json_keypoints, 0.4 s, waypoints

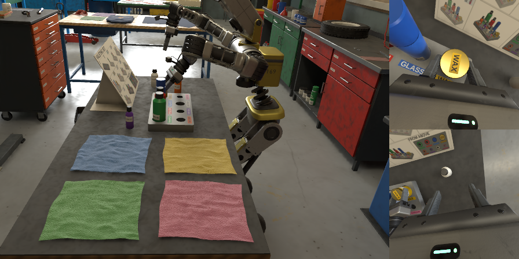R 453 -232 1044, 26 0 -97, 0 -100 0, 66. L 464 41 898, 66 15 -74, 23 -97 0, 59. Base. Camera 422 1596 1474, -8 -89 -46, -100 6 6
{"right": {"points": [421.8, -231.4, 1159.6, 453.1, -188.7, 1043.6, 452.9, -275.0, 1043.8]}, "left": {"points": [385.4, 22.1, 986.2, 473.2, 1.9, 897.5, 455.0, 79.2, 897.5]}, "base": [0.0, 0.0, 0.000]}

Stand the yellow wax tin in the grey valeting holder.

{"right": {"points": [421.2, -231.2, 1160.0, 452.5, -188.5, 1043.9, 452.3, -274.8, 1044.2]}, "left": {"points": [384.6, 21.4, 983.5, 471.5, 3.3, 894.4, 454.2, 76.7, 894.5]}, "base": [-0.2, 0.0, 0.000]}
